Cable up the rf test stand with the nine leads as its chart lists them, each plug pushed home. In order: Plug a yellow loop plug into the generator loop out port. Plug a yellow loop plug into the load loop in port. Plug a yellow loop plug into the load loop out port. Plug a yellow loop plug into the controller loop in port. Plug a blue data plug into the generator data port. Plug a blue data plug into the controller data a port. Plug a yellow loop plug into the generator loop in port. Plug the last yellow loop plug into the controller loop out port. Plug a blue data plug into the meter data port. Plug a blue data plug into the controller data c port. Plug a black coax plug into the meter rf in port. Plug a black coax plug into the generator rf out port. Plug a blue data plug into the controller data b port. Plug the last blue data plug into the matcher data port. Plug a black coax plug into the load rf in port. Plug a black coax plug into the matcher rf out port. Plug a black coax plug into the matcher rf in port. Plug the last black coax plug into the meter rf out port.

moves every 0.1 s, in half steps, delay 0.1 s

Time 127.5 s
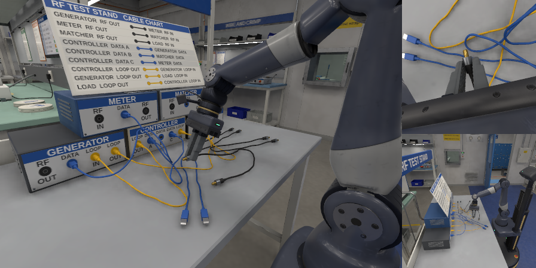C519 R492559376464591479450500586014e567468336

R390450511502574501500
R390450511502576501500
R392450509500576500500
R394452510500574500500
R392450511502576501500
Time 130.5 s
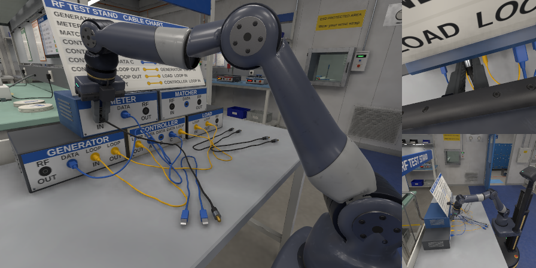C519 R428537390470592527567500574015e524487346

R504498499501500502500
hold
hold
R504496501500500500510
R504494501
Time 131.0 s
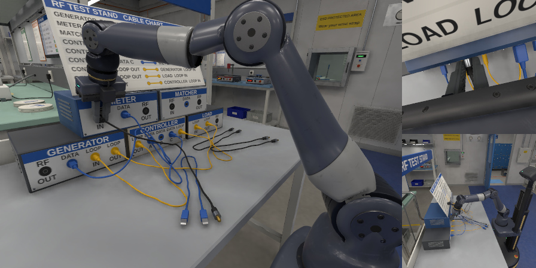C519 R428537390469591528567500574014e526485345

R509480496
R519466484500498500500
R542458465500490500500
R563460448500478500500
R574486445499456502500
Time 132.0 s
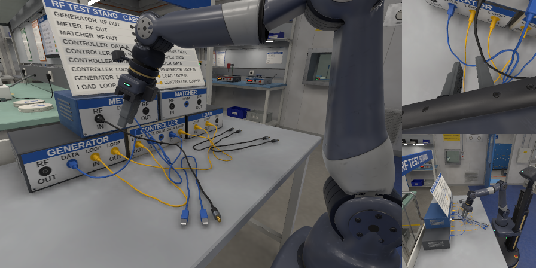C519 R455535372458591503508500600022e554470336

R576532454498424499500
R576532454498424499500
R576532454500424500500
R578532454500424500500
R578532454500424500500
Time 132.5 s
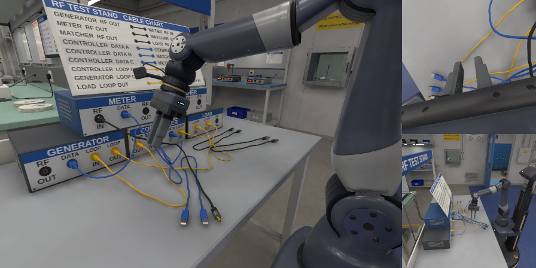C519 R477545358467591473436500577021e565467333

R578532454498424499500
R580534455498424499500
R580532457500424500497
R580532457500424500500
R577534458501426498500
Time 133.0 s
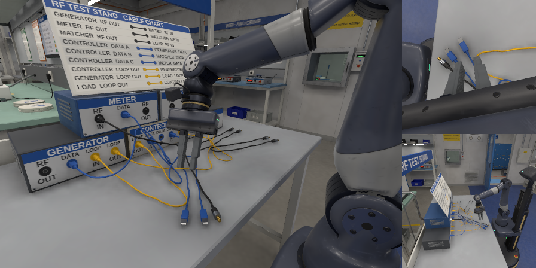C519 R496554347489590459403499523018e568467331

R575540460501428498500
R565546465500438500500
R538548481500464500500
R514542493
R502526499500498500500
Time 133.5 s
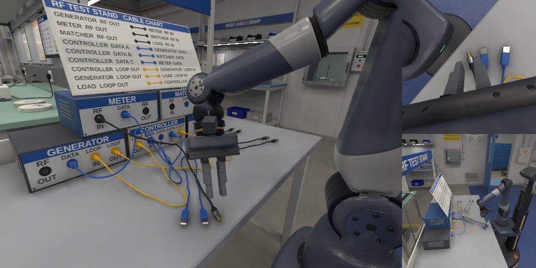C519 R512566339511591459404500473018e568467330

hold
R501500502500500500500
hold
R500500500
R500510500
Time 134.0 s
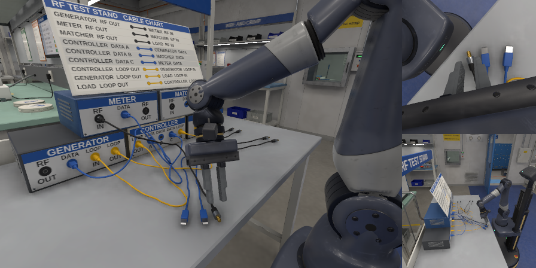C519 R512568339511591459404500473018e567467331

R500524500
R500530500
R500530500
R502526501
R502522501
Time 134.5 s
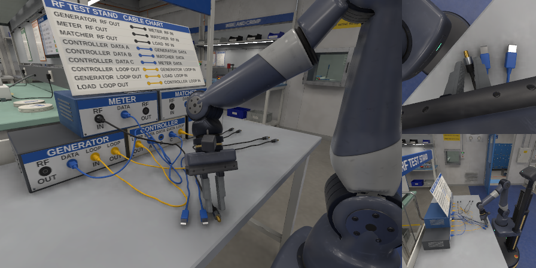C519 R511574339511590459404499473018e563468333

R502524501
R502524501501500496489
hold
hold
R502524501503500497497
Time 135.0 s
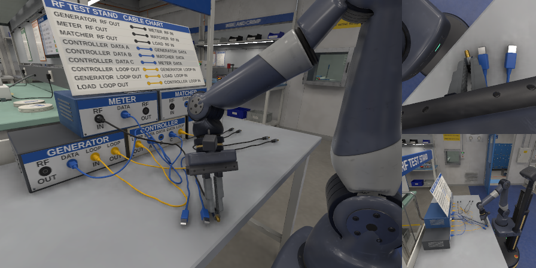C519 R511574339510590458404498473009e563468334

R502520501
R501504502503502497497
R499482502
R485454502502510499500
R470434503502520501506
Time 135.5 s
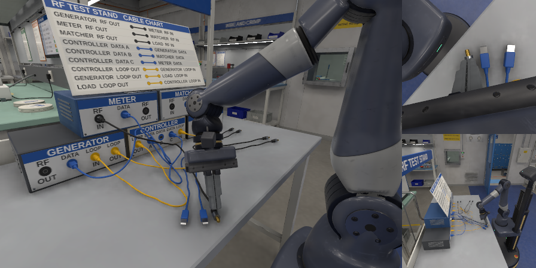C519 R510569339510590458403500476001e565468332

R479456503
hold
hold
hold
R509496490500498500508
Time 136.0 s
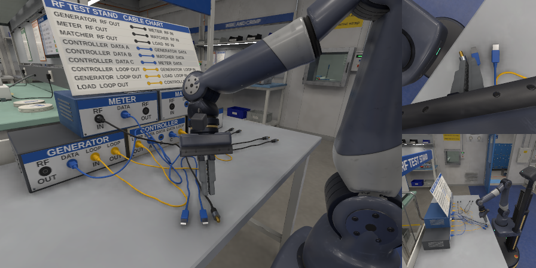C519 R507564340507591458402500482003e567467331

R519492476500494500521
R528500464500490500500
R531512461500488500500
R522524473
R509528490
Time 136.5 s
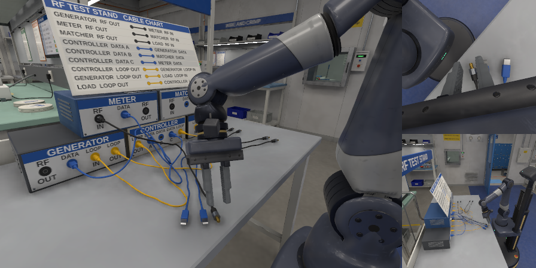C519 R513565332511591459403500475024e572467328

R502518501
R499506502
hold
hold
R502512501500500500497
R502526501500502500500
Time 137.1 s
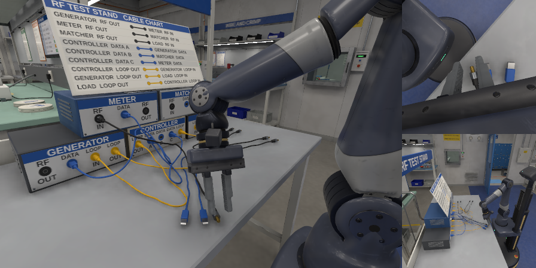C519 R513568331511591459403500475024e570467329

R500530500
R499524502
R501522502
R501520502502500501503
R500512508
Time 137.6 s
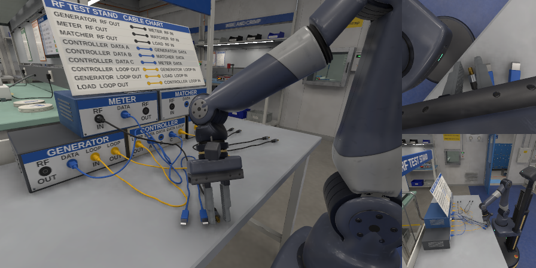C519 R513575332510591459403500476021e566467331

R498504516500500500500
R496500524
R495500526
R496502524
R494502521
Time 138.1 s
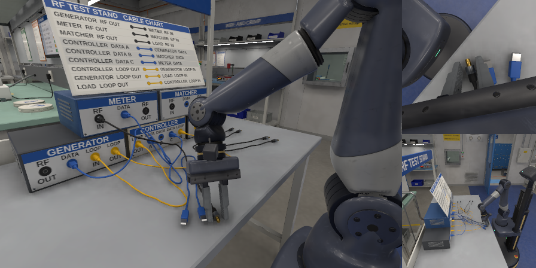C519 R512576336510591459403500476024e563468333

R496502514
hold
hold
R502502501500500500482
hold
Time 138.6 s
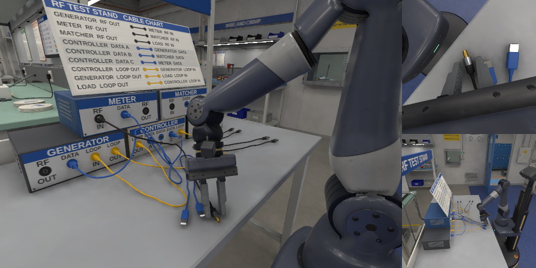C519 R511577339510591459403500476024e562468334

hold
hold
R502498501
R502482501
R498462499500502500500
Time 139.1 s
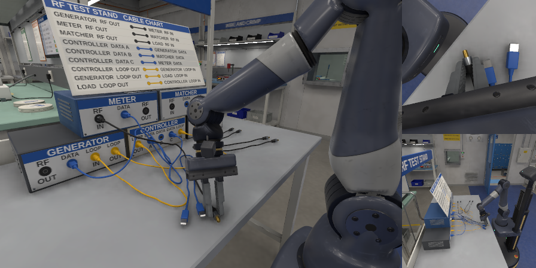C519 R511576339510591459403500476015e562468334

R483438502500510500500
R464426505500524500500
R432438509500544500500
R404456512500560500500
R389464514500570500500
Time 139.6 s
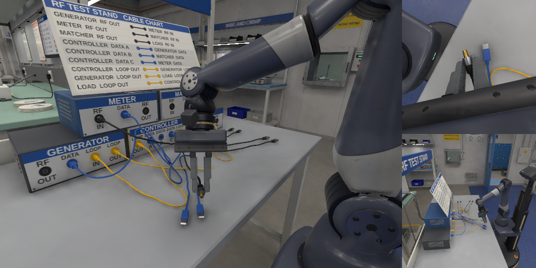C519 R500561340500591458400500500015e567467331

R389466514500572500500
R387468514500572500500
R386468516501570502500
R388466516501570502500
R388464516501572502500
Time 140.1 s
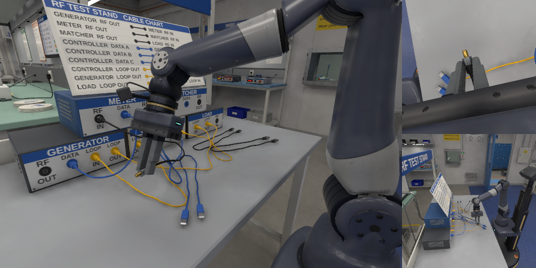C519 R469551344475591467421500561015e558469334

R388466516502572501500
R388466518502572501500
R388466518501572502500
R388466516501572502500
R395474516501570502500
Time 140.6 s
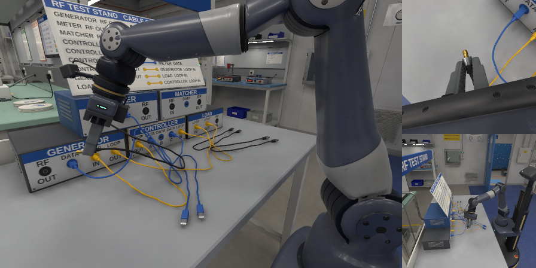C519 R439542348460591490477500597015e545473334

R403486516501570502500
R420512514501572502500
R439544513502572501500
R460576510502570501500
R473596509501566502500
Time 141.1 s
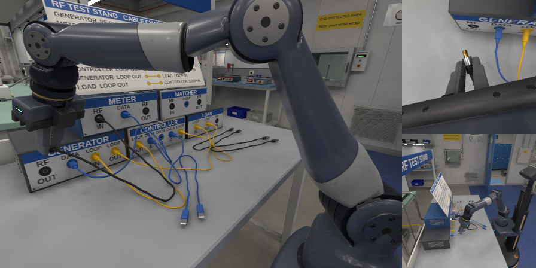C519 R416546351463591517542500591015e524484332

R476588514501548502500
R473570524500528500500
R475544526
R479524524
R488506513499500502500
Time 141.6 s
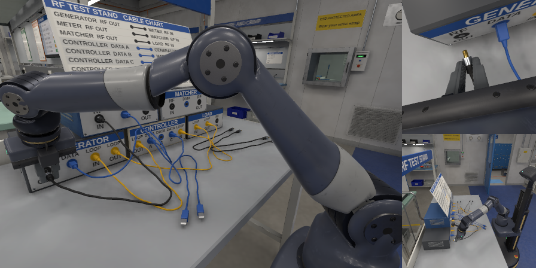C519 R409565356470591528567499574015e510497332

R497500505
hold
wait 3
R504496499
hold
hold
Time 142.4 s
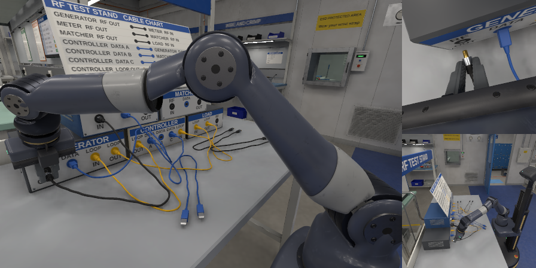C519 R408566357469591528567500574015e509499333

hold
R496498507502504501500
R490498516501508502500
R487498517
R488496515
R486496513
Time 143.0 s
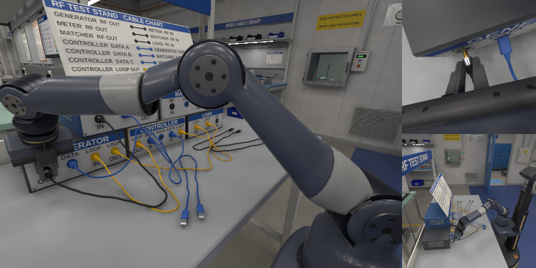C519 R405565360469590530570500572015e507501334

R484496521
R479498524
R479498524
R487498519
R490498516
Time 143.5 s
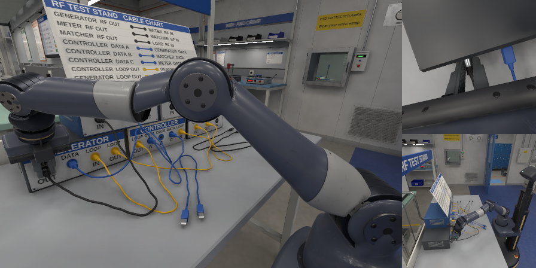C519 R402565362471592528569500572015e503507335

R496498509
R504498501
hold
R506496502
hold
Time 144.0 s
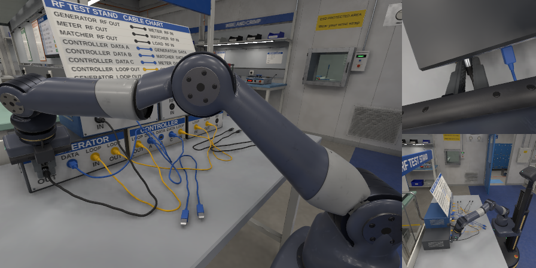C519 R402566362469591529569500572015e504505335

hold
R503496503502502501510
hold
hold
R502498499500500500500
R502496499
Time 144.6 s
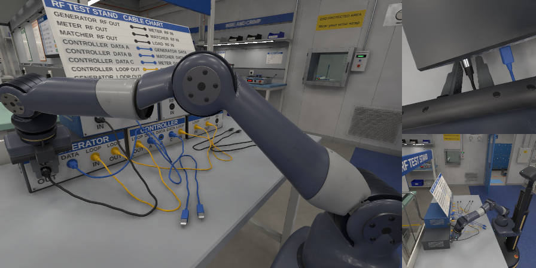C519 R403565362469590530570500571024e504505335

R508482494
R519462484500498500500
R535438468500492500500
R548422459500482500500
R545406468500458500500
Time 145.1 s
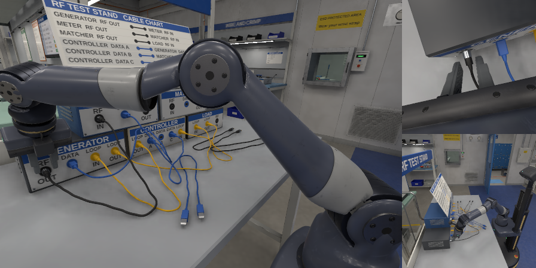C519 R406558358469591529568500573025e509499333

R540402481500436500500
R553430487498428499500
R572464484498426499500
R592498479498424499500
R606522476500426500500
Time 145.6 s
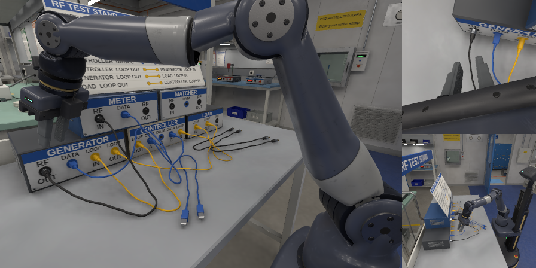C519 R423539352457590505512500599025e533478334

R614532476500424500500
R616532474499424498500
R616534474499424498500
R616534474500424500500
R616534474501424498500
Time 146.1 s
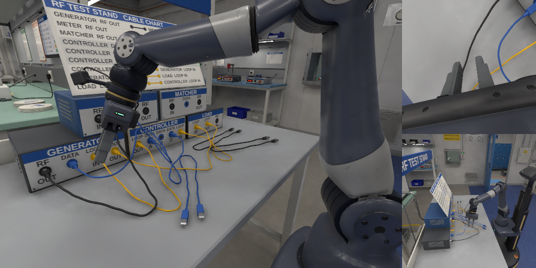C519 R450547346463590480451499587025e550471334

R616532476501424498500
R615534478499424498500
R615536478499424498500
R609542479501428498500
R598546482501438498500
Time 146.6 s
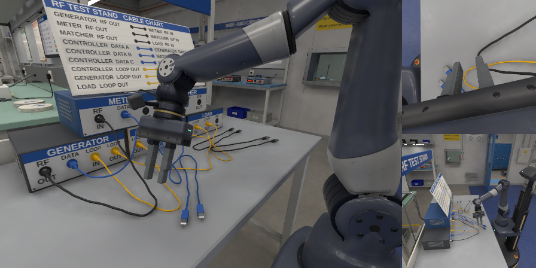C519 R481557339484591461406499535025e561468333

R558546490501464498500
R521544497501486498500
R504530501501496498500
hold
hold
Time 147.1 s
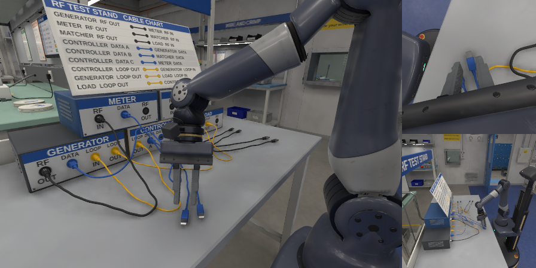C519 R494568337497591458400500506025e561468333

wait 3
R499500502
hold
R499500502
hold
hold
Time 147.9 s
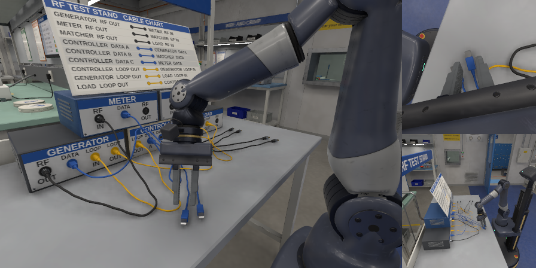C519 R494568337497591458400500506025e560468333

R502510501
R502522501
R502528501498500499500
R502528501
R500526500
R500520500
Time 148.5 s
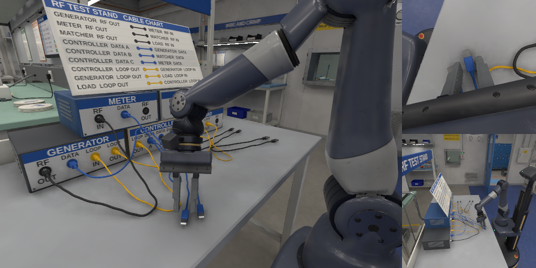C519 R494574337498591458400500505025e557469335

R502510501
R502502501500500500482
hold
hold
hold
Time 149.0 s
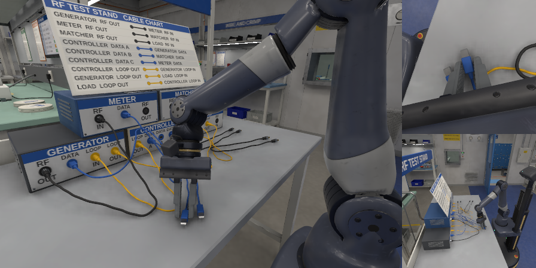C519 R494577337498591458400500506015e555470336

R502496501
R502480501
R502456501500502500500
R501428502500510500500
R498404506500520500500
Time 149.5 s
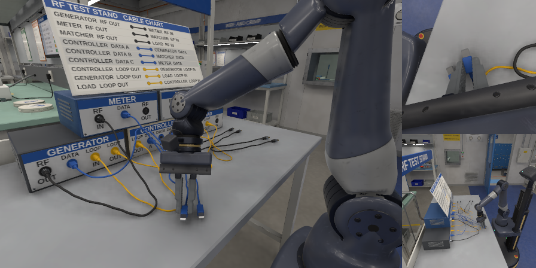C519 R494570337497591458400500507014e561468333

R496386514500538500500
R494378521500556500500
R491392541500568500500
R487412565500574500500
R482448592500572500500
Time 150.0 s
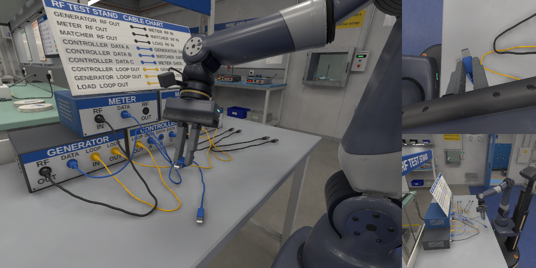C519 R493543343480591463411500546014e575466327

R478476614500570500500
R475492628500568500500
R476500632502568499500
R476504632502568499500
R476502630502566501500
